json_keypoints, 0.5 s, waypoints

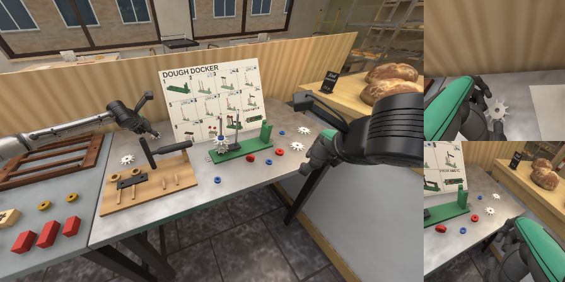R 498 -152 127, 12 23 -97, 87 -50 -1, 18, tips 17 24 107, 17 70 108, 7 44 74, -10 40 66, -22 39 60. L 701 374 36, 34 -28 -90, -64 -77 0, 29, tips 16 -16 107, 16 -78 108, 6 -43 74, -10 -41 66, -21 -39 60. Base. Head 10 24. Camera 213 16 418, 75 16 -64, 17 -98 -5
{"right": {"points": [483.7, -179.5, 243.1, 481.8, -142.6, 127.4, 514.6, -161.4, 127.0], "thumb": [16.6, 23.9, 106.6], "index": [17.0, 69.8, 108.3], "middle": [6.5, 43.6, 74.1], "ring": [-10.0, 40.2, 66.4], "little": [-21.6, 38.7, 59.5]}, "left": {"points": [660.6, 408.4, 143.6, 685.6, 355.3, 36.1, 717.0, 393.3, 35.9], "thumb": [16.2, -16.1, 107.1], "index": [15.8, -77.8, 108.0], "middle": [6.4, -43.2, 74.3], "ring": [-9.9, -40.6, 66.3], "little": [-21.2, -39.4, 59.6]}, "base": [0.0, 0.0, 0.000], "head": [0.174, 0.419]}

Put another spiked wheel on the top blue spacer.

{"right": {"points": [483.4, -179.4, 243.4, 481.6, -142.8, 127.6, 514.3, -161.5, 127.3], "index": [17.0, 69.3, 108.2], "middle": [6.6, 43.6, 74.2], "ring": [-10.0, 40.2, 66.3], "little": [-21.3, 39.1, 59.2]}, "left": {"points": [670.3, 412.1, 117.7, 695.6, 359.0, 10.2, 727.0, 397.3, 10.1], "thumb": [16.2, -16.2, 107.1], "index": [15.6, -77.8, 107.9], "middle": [6.4, -43.2, 74.4], "little": [-20.9, -39.5, 59.3]}, "base": [0.0, 0.1, 0.000], "head": [0.172, 0.419]}
